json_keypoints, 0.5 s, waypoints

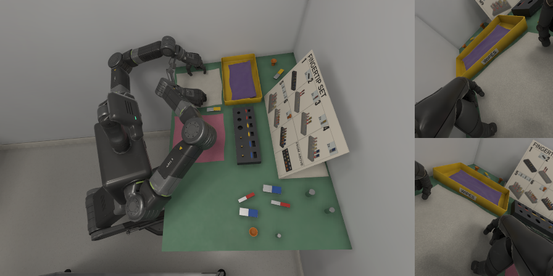R 443 210 20, 8 20 -98, 94 -33 1, 41, tips 15 8 124, 15 85 125, 7 44 74, -10 40 66, -21 39 59. L 513 390 19, 4 6 -100, -93 36 -2, 41, tips 15 -8 124, 15 -85 125, 6 -43 74, -10 -40 66, -22 -39 60. Base. Camera 361 -442 846, 5 46 -89, 92 -38 -14
{"right": {"points": [433.0, 187.0, 137.3, 413.9, 220.5, 19.6, 471.8, 200.4, 20.5], "thumb": [14.8, 8.3, 124.3], "index": [14.8, 85.4, 125.3], "middle": [6.6, 43.8, 74.5], "ring": [-9.9, 40.1, 66.2], "little": [-21.4, 38.7, 59.3]}, "left": {"points": [508.0, 383.6, 138.6, 484.4, 401.5, 18.4, 541.5, 379.4, 19.5], "thumb": [15.2, -8.1, 124.4], "index": [15.1, -85.4, 125.5], "middle": [6.4, -43.3, 74.2], "ring": [-9.7, -40.3, 66.0], "little": [-21.5, -39.1, 59.6]}, "base": [0.0, 0.0, 0.000]}

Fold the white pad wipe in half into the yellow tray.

{"right": {"points": [433.3, 187.8, 130.6, 414.1, 221.3, 12.9, 472.2, 201.1, 13.7], "thumb": [14.6, 8.5, 124.2], "index": [15.2, 84.9, 125.2], "middle": [6.6, 43.8, 74.6], "ring": [-9.9, 40.1, 66.3], "little": [-20.9, 38.8, 58.7]}, "left": {"points": [507.4, 383.7, 132.2, 484.2, 401.5, 12.0, 540.7, 379.7, 13.1], "thumb": [15.3, -8.7, 124.3], "index": [15.1, -85.6, 125.5], "middle": [6.3, -43.3, 73.4], "ring": [-9.7, -40.3, 65.9], "little": [-21.3, -39.1, 59.4]}, "base": [-0.2, 0.0, 0.000]}
